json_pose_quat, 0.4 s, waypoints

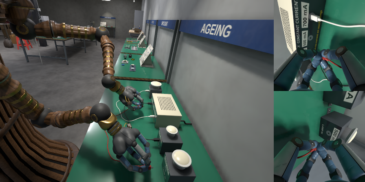R 641 -483 73, 59 -54 -60, 14 -66 74, 5, tips 0 -18 176, 6 -4 170, -2 7 171, -16 4 176. L 748 -78 77, 75 -1 -66, -48 -69 -54, 5, tips 0 17 176, 6 4 170, -2 -7 171, -16 -4 176. Camera 467 -770 586, 29 83 -48, 95 -29 8
{"right": {"position": [0.641, -0.483, 0.073], "rotation": [0.366, 0.874, 0.189, 0.258], "gripper": 0.005, "thumb": [0.000, -0.018, 0.176], "index": [0.006, -0.004, 0.170], "middle": [-0.002, 0.007, 0.171], "ring": [-0.016, 0.004, 0.176]}, "left": {"position": [0.748, -0.078, 0.077], "rotation": [0.156, -0.837, 0.359, -0.382], "gripper": 0.005, "thumb": [0.000, 0.017, 0.176], "index": [0.006, 0.004, 0.170], "middle": [-0.002, -0.007, 0.171], "ring": [-0.016, -0.004, 0.176]}}

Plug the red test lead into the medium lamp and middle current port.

{"right": {"position": [0.653, -0.488, 0.068], "rotation": [0.360, 0.865, 0.224, 0.270], "gripper": 0.000, "thumb": [0.001, 0.003, 0.162], "index": [-0.011, 0.000, 0.158], "middle": [0.000, -0.011, 0.157], "ring": [0.009, -0.013, 0.159]}, "left": {"position": [0.764, -0.097, 0.071], "rotation": [0.133, -0.817, 0.401, -0.392], "gripper": 0.000, "thumb": [0.001, -0.005, 0.162], "index": [-0.011, 0.000, 0.156], "middle": [0.000, 0.013, 0.156], "ring": [0.011, 0.011, 0.156]}}
